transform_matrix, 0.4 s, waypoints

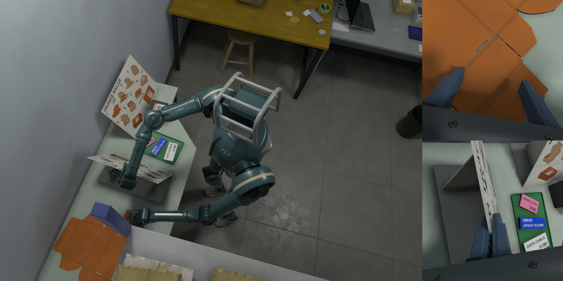R 564 -130 227, 7 -63 -77, -55 -67 50, 3. L 636 111 50, 50 -8 -86, -18 -98 -1, 76. Base. Camera 408 484 1671, -20 -39 -90, -94 35 5
right matrix: 0.831 -0.552 0.068 0.564 -0.394 -0.670 -0.629 -0.130 0.393 0.495 -0.775 0.227; gripper: 0.003
left matrix: 0.844 -0.183 0.504 0.636 -0.164 -0.983 -0.082 0.111 0.510 -0.013 -0.860 0.050; gripper: 0.076
base: 0.000 0.000 0.000

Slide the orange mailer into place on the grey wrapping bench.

right matrix: 0.873 -0.464 0.149 0.565 -0.284 -0.732 -0.619 -0.128 0.396 0.498 -0.771 0.247; gripper: 0.000
left matrix: 0.844 -0.183 0.504 0.636 -0.164 -0.983 -0.083 0.111 0.511 -0.013 -0.860 0.049
